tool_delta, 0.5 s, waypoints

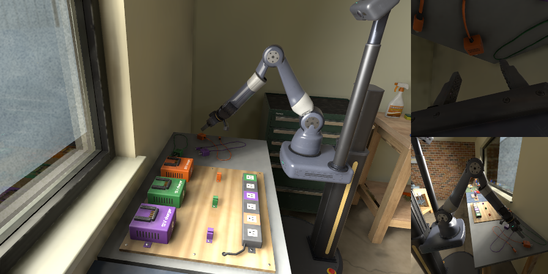R 36 592 1453, -52 71 48, -61 10 -79, 70. Base. Camera 693, 2 41 91, 100 -4 0

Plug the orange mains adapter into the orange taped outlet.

R502504512495499511500
